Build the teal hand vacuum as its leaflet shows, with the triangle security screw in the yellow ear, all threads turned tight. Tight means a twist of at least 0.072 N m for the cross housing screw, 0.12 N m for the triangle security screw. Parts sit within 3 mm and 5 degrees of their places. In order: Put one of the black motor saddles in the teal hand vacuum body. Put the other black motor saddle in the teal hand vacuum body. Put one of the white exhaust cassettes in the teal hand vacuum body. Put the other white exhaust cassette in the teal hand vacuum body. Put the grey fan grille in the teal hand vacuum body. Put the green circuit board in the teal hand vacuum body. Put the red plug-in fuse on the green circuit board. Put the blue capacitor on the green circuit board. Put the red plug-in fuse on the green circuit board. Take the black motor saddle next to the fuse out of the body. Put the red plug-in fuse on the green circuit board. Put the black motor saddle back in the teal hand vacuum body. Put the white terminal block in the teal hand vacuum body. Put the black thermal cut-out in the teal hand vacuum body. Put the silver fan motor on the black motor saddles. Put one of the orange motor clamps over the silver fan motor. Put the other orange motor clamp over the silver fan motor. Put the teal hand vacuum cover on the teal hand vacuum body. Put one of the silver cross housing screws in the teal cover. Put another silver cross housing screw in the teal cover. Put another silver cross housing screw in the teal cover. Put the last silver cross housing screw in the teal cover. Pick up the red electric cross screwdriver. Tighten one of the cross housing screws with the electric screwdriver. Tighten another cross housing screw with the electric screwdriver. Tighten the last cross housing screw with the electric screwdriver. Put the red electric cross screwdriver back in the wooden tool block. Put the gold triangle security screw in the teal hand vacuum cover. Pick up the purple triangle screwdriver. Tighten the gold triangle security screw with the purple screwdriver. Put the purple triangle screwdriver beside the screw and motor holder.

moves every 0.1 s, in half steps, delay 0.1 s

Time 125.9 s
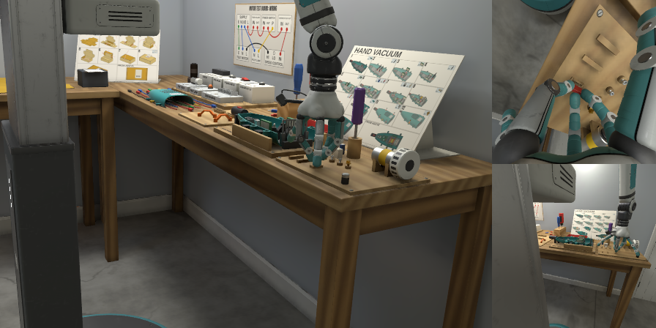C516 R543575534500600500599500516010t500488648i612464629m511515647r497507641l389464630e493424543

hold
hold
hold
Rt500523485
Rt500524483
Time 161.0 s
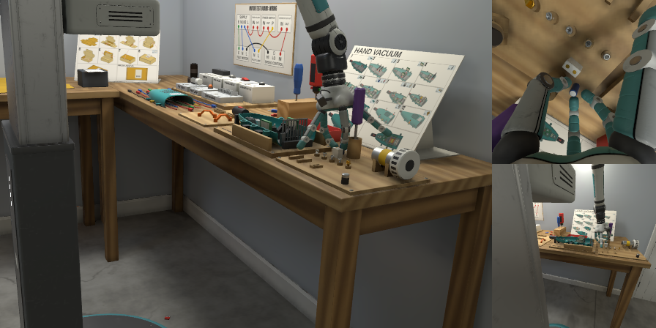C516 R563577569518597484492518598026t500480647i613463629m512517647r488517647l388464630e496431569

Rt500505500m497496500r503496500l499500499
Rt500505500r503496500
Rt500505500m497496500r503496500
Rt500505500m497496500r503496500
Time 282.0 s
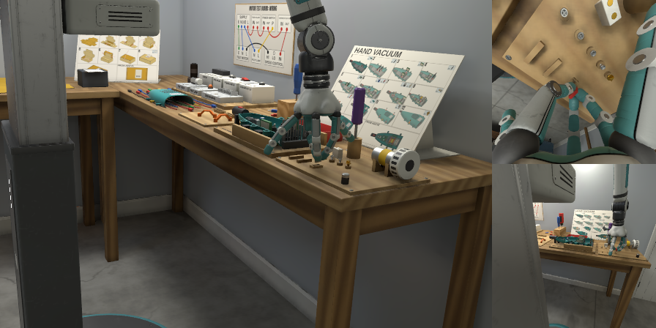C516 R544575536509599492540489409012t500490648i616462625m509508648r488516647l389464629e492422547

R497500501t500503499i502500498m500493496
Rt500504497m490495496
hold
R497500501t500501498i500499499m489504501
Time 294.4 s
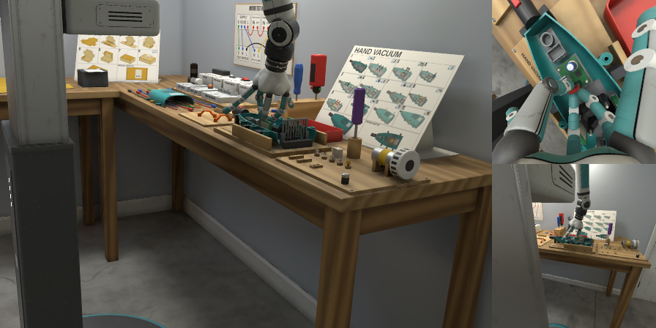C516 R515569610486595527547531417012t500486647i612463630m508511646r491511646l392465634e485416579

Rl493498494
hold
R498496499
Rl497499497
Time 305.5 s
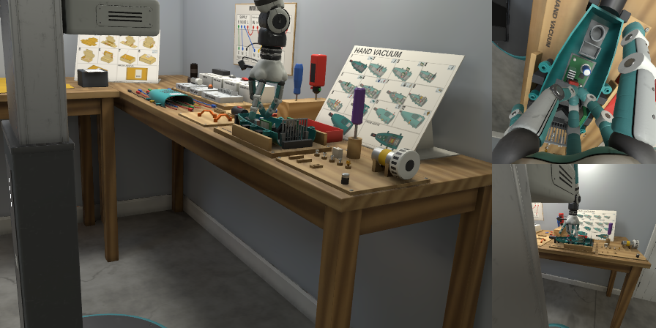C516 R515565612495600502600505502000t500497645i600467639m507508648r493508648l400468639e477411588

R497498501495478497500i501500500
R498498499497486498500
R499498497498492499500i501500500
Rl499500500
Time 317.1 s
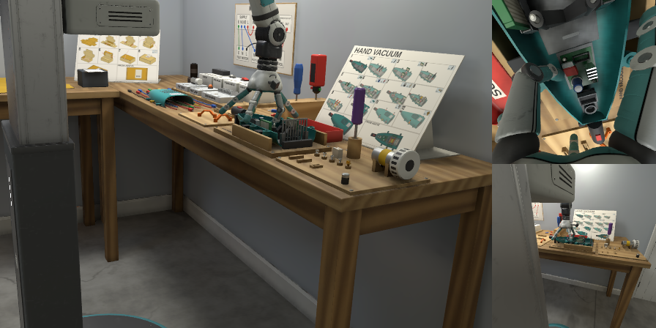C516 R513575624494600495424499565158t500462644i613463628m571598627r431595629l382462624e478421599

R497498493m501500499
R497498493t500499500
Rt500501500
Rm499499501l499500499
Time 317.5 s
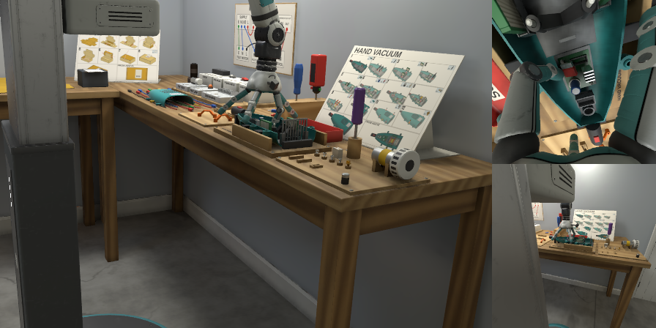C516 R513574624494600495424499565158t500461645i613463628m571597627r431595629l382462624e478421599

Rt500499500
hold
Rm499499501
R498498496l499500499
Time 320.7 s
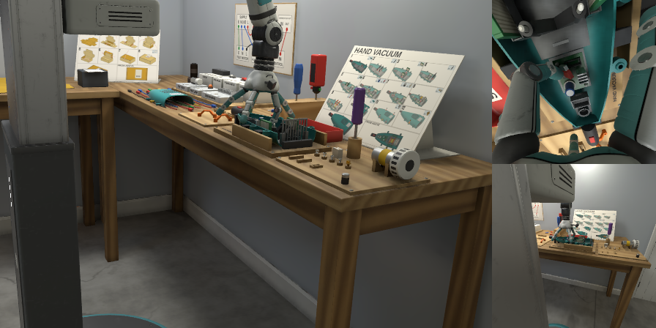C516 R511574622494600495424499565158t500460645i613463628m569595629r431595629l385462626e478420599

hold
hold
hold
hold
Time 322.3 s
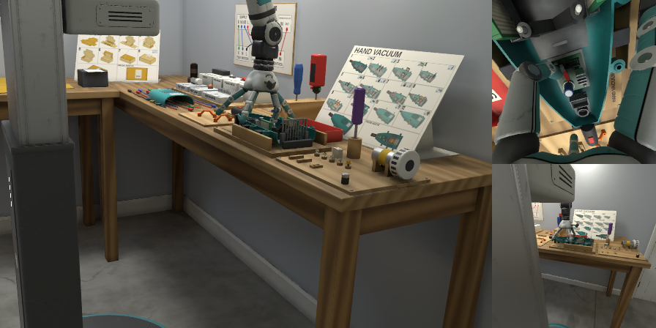C516 R511574622494600495424499565158t500459645i613463628m569595629r431595629l385462626e478420599

hold
hold
Rt500499500
hold
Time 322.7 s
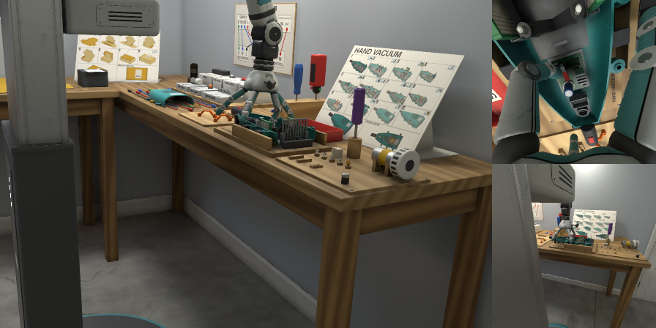C516 R511574622494600495424499565158t500458645i613463628m569595629r431595629l385462626e478420599

hold
hold
Rt500499500
hold
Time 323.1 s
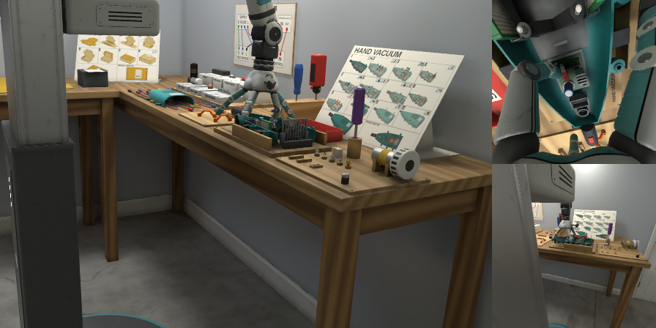C516 R511574622494600495424499565158t500457645i613463628m569595629r431595629l385462626e478420599

hold
hold
hold
hold
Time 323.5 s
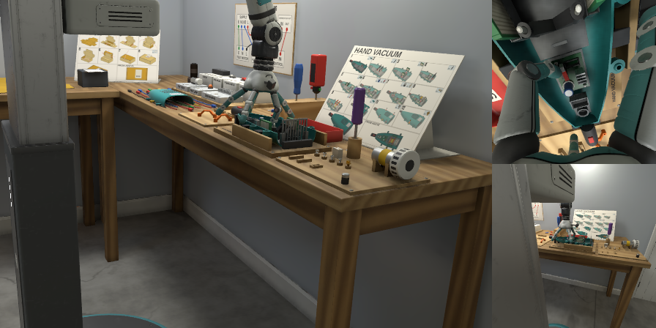C516 R511574622494600495424499565158t500457645i613463628m569595629r431595629l385462626e478420599

hold
hold
hold
hold
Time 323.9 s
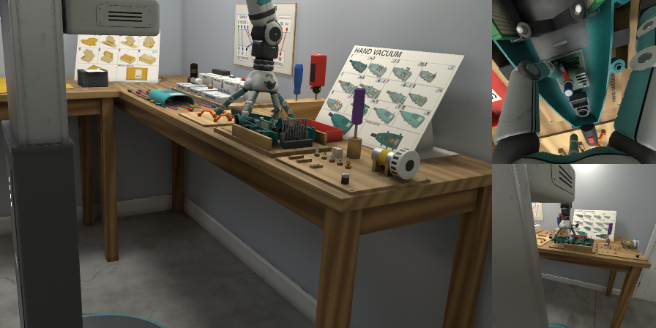C516 R511574622494600495424499565158t500457645i613463628m569595629r431595629l385462626e478420599

R501498498
hold
R503498499
R503498499
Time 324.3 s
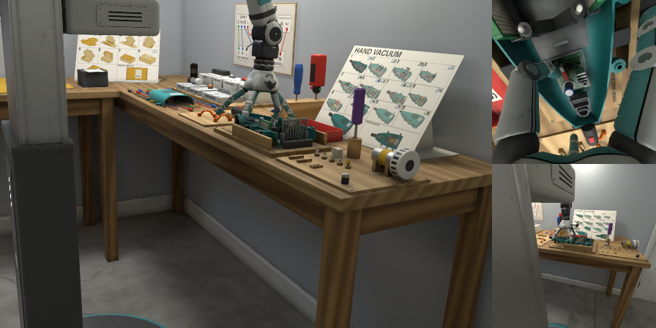C516 R511574622494600495424499565158t500457645i613463628m569595629r431595629l385462626e478420599

R504496500t500499500
R504492500
R504488500
R504484500
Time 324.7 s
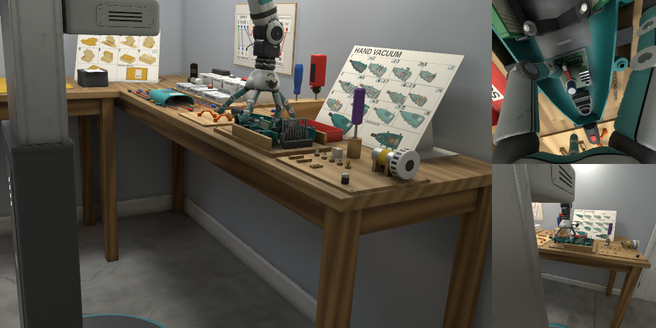C516 R512573623494600495424499565158t500456645i613463628m569595629r431595629l385462626e478419598

R503478499
R501476498500498500500
R500476496500494500500
R502478492501490498500
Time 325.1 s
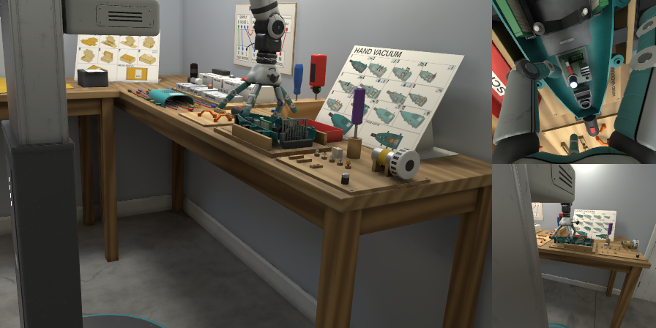C516 R513568623494600495423499564158t500456645i613463628m569595629r431595629l385462626e476416597

R505486489503480499500
R504492486503468499500
R503496483503456499500
R504496482506450499500
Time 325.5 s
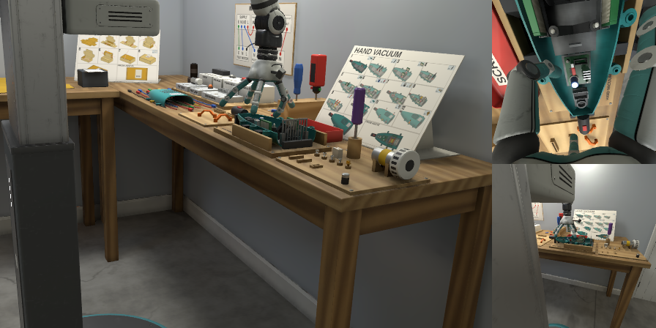C516 R514566620496600496410498544158t500456645i613463628m569595629r431595629l385462626e476414595

R507494481506446499500
R506494483504444498500
R503496483504450498500
R503496483504456498500
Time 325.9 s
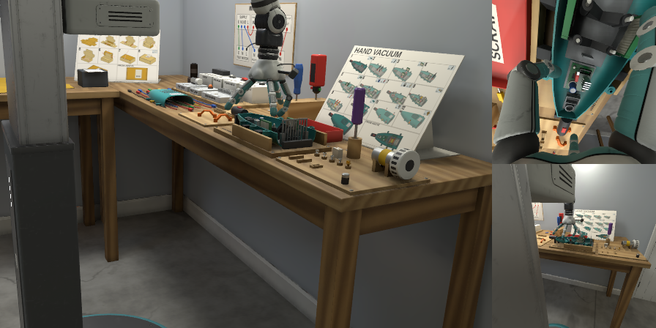C516 R515566617498600498400498506158t500456645i613463628m569595629r431595629l385462626e476413592

R505496484504462498500
R503496488501468498500
R502496489501476498500
R502496489501484498500
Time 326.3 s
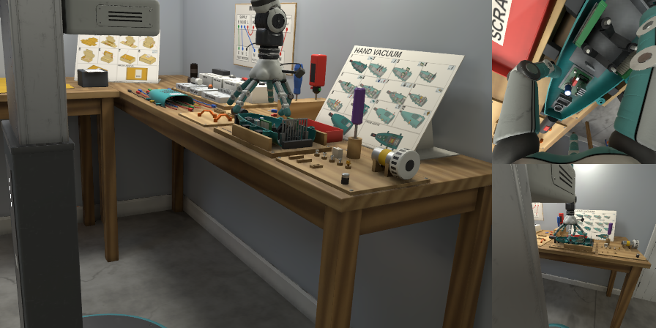C516 R516565615500600500402500481158t500456645i613463628m569595629r431595629l385462626e476412591

R502496492500492500500
hold
hold
hold
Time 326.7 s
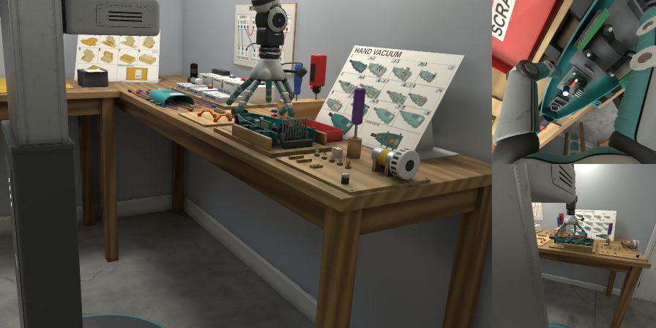C516 R516565614500600499403500477158t500456645i613463628m569595629r431595629l385462626e476411590

Rt500498500m500499501
Rt500504499m498498502
Rt500502501
Rt500501501m498498502
Rt500501501m499498502
Rt500503500m499498502
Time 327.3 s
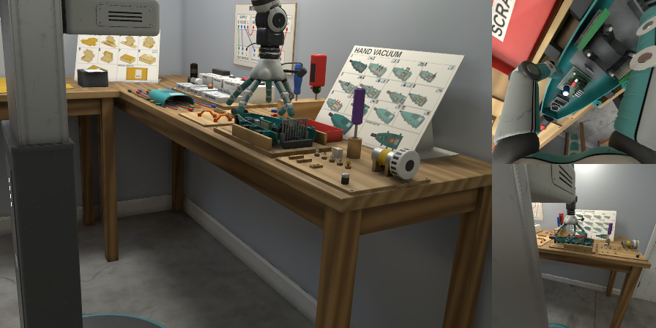C516 R516565614500600499403500477158t500457645i613463628m567593631r431595629l385462626e476411590

Rm499498502
Rm498498502
Rt500501501m498498502
Rt500501501m498498502
Rm499498502
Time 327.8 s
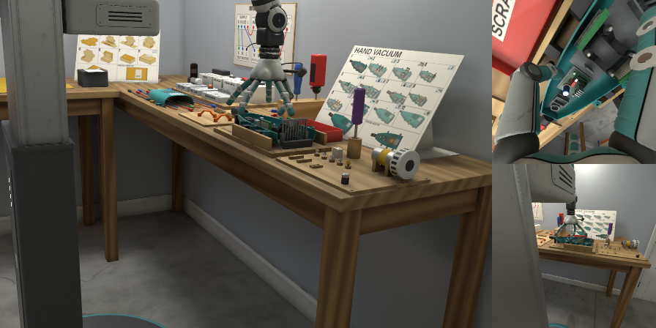C516 R516565614500600499403500477158t500461646i613463628m565590635r431595629l385462626e476411590

Rt500501501m499498502
Rt500514501i499500501m487482511l504501503
Rt500520500m487482511
Rt500521498m487482510l503501502
Rt500515498m487481507
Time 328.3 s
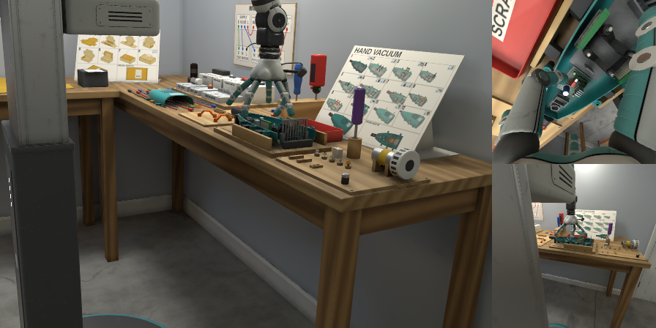C516 R516565614500600499403500477137t500478647i612463629m553573645r431595629l389464629e476411590

Rm486481506
Rm486481504
Rt500500501m486481502
Rt500498501m499499498
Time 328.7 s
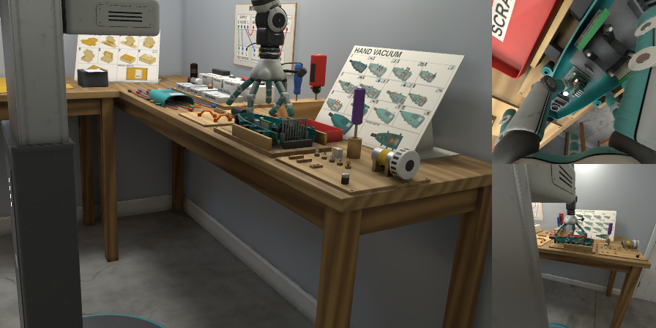C516 R516565614500600499403500477115t500486646i612464629m537552651r431595629l390464630e476411590

Rm488483499
Rm490486500
Rm491487501
Rm491488500
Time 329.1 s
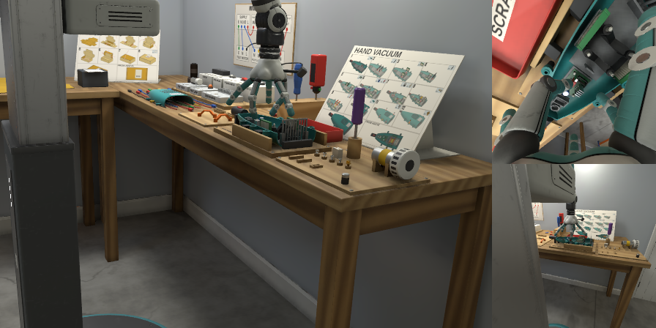C516 R516565614500600499403500477104t500484647i612464629m527537651r431595629l390464630e476411590

Rm491488499
Rm491488499
Rm491488498
Rm491488497
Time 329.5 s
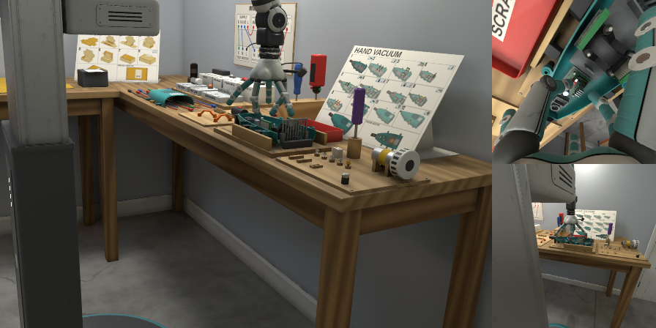C516 R516565614500600499403500477094t500484647i612464629m518525650r431595629l390464630e476411590

Rm492488497
hold
hold
hold
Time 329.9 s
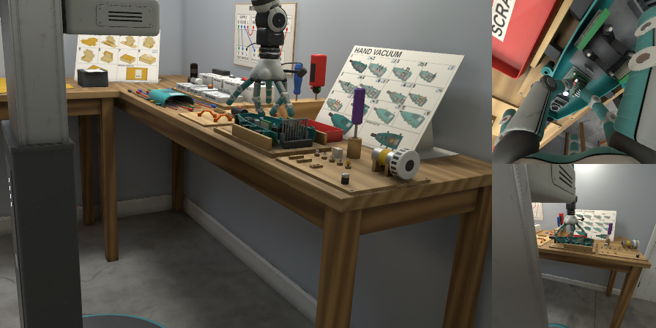C516 R516565614500600499403500477085t500484647i612464629m510514647r431595629l390464630e476411590

R498510496i501500499
R498520496
R499522497
R499518497i499500500
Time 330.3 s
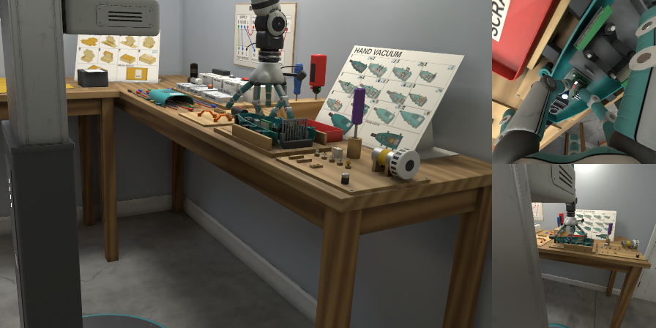C516 R516569614500600499403500477084t500484647i613463629m510513647r431595629l390464630e478414591

R499514497i499500500
R499510497
R499508497
R499504497i501500499
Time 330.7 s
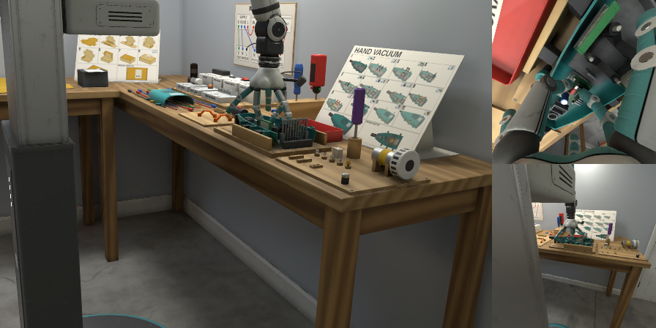C516 R516571614500600499403500477084t500484647i610464630m510513647r431595629l390464630e479416592

R499502497
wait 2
Rm499500500
R498500499
hold
Rm500501500
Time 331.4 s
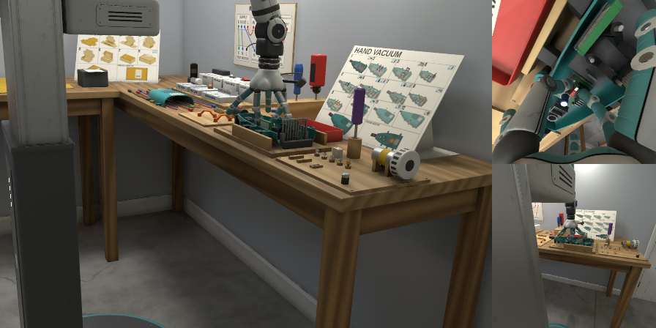C516 R516572614500600499403500477084t500484647i610464630m510513646r431595629l390464630e479417592

hold
R499498497m501502500
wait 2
Rm500500501
Rm500499500
Rm499499500
Rm499498500
Rt500504500m498498500
Rm498498500
Rt500504500m498498500
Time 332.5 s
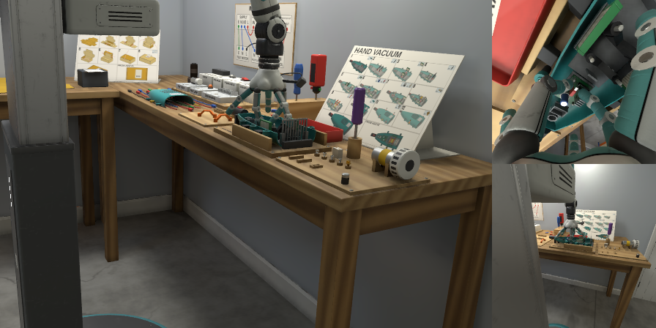C516 R516572614500600499403500477081t500487647i610464630m508512647r431595629l390464630e479417592

Rt500504500m498497500
Rt500504500
Rt500504500m499497500
Rt500502500m499497500
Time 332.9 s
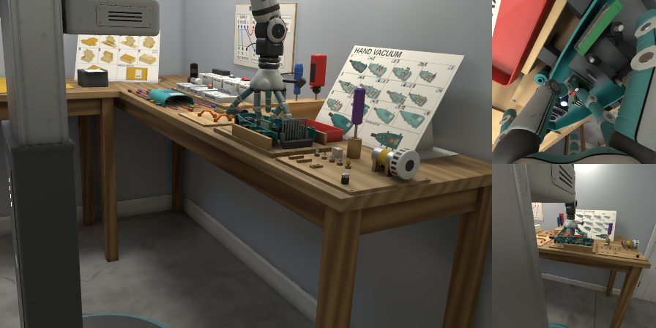C516 R516572614500600499403500477077t500491647i610464630m507510647r431595629l390464630e479417592

Rt500503500
Rt500503499m499497500
Rt500504498
Rt500504497m499497499
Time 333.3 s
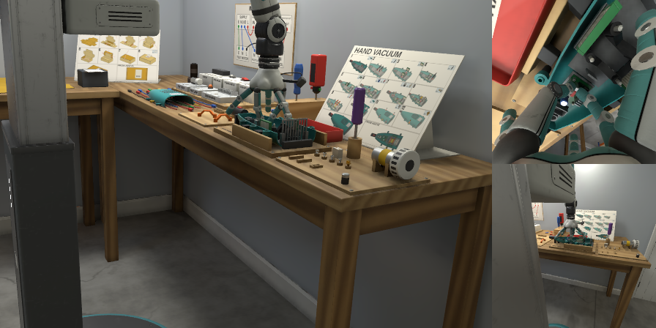C516 R516572614500600499403500477076t500492647i610464630m506509648r431595629l390464630e479416592

Rm499496499
Rt500503497m498495498
R499500497m498494497
R499498497m498493497
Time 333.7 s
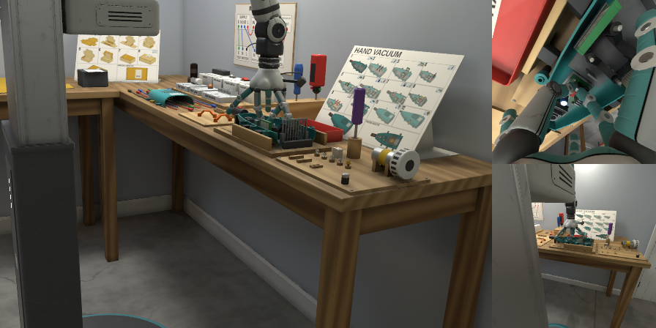C516 R516572614500600499403500477075t500491646i610464630m506508648r431595629l390464630e479416592

Rt500503499
R499496497
R499494497
R499492497
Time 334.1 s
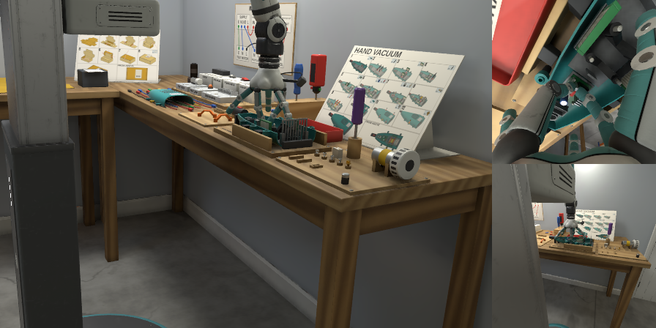C516 R516571614500600499403500477075t500491647i610464630m506507648r431595629l390464630e479416592

R498490499
R498488499
R499486497
R499484497
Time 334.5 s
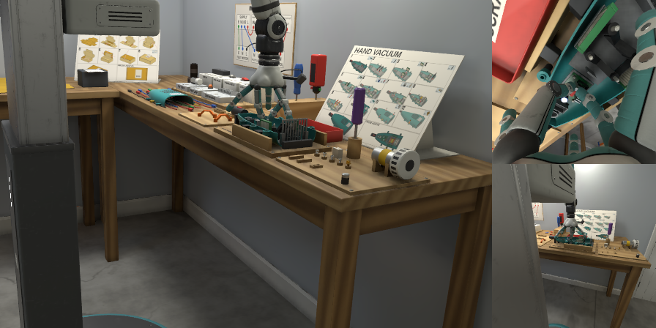C516 R516569614500600499403500477075t500491647i610464630m506507648r431595629l390464630e478414591

R499482497
R499480497
R499482497
R499484497
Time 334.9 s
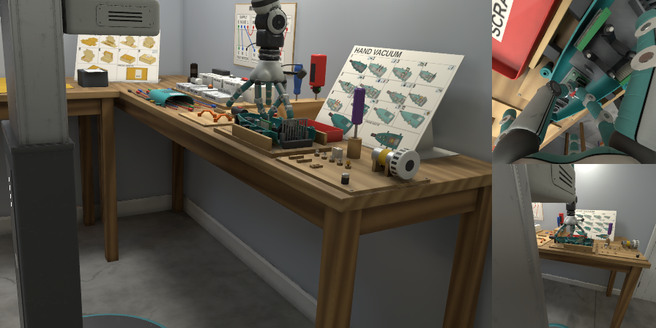C516 R516565614500600500403500477075t500491647i610464630m506507648r431595629l390464630e476412590

R499488497
R498492499
hold
hold
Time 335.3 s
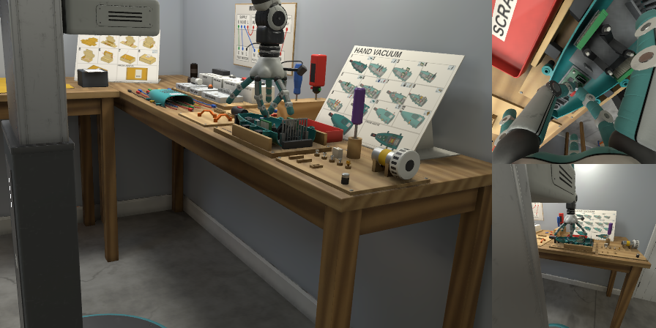C516 R516564614500600499403500477075t500491647i610464630m506507648r431595629l390464630e475411590

hold
R499480494502502501500
R500460488503508499500
R503450472503518499500
R505450454502526501500
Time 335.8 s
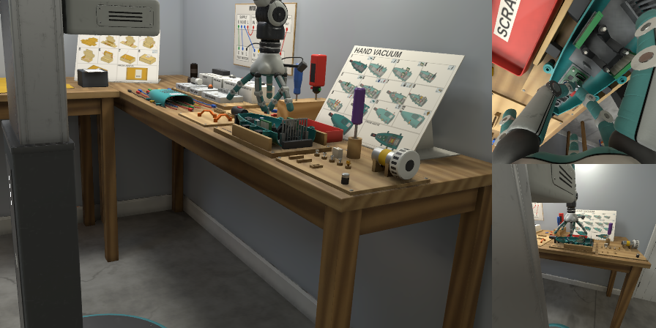C516 R517558613500600501402500482075t500491647i610464630m506507648r431595629l390464630e472405586

R506460440501532503500
R508474434501534503500
R508484434502534501500
R509490435502534501500
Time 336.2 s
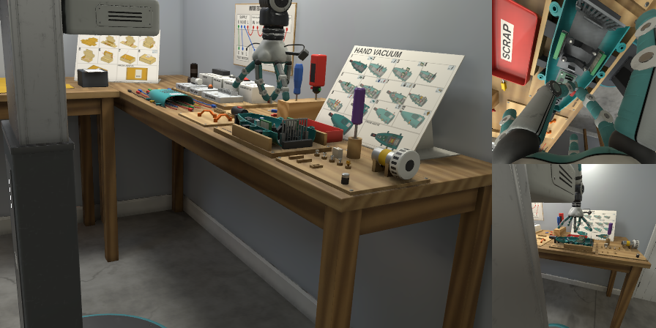C516 R518551600499600502400499506075t500491647i610464630m506507648r431595629l390464630e471400577

R510494438501534503500
R511496441501536503500
R510498442501536503500
R509502444500534500500
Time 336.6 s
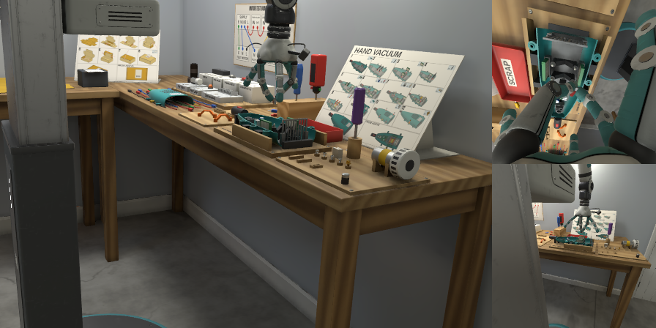C516 R521550587498600504405497532075t500491647i610464630m506507648r431595629l390464630e472399570

R510504445500534500500
R512504446501534503500
R514506447501534503500
R513510449501534503500
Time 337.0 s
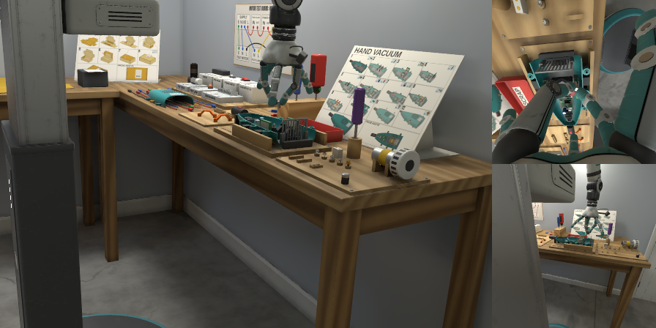C516 R523551575498600505417495555075t500491647i610464630m506507648r431595629l390464630e474400563

R513512449501534503500
R515512448501534503500
R517514449501534503500
R519518450501534503500
